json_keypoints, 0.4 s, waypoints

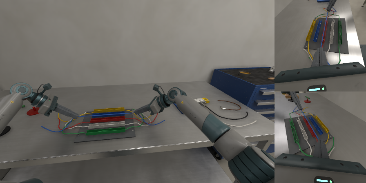R 621 384 910, -11 79 -60, 99 13 -1, 0. L 398 650 909, 58 -39 -71, -55 -84 1, 1. Camera 130 55 1335, 75 50 -44, 56 -83 0
{"right": {"points": [634.6, 288.9, 981.1, 611.2, 383.0, 909.6, 631.4, 385.6, 909.4]}, "left": {"points": [327.7, 697.1, 994.7, 392.0, 641.4, 909.3, 403.6, 659.3, 909.1]}}

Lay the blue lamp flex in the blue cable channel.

{"right": {"points": [663.3, 314.7, 959.5, 652.0, 412.9, 890.8, 672.0, 413.1, 890.7]}, "left": {"points": [363.5, 729.0, 975.4, 428.2, 674.0, 890.1, 439.2, 690.7, 890.0]}}
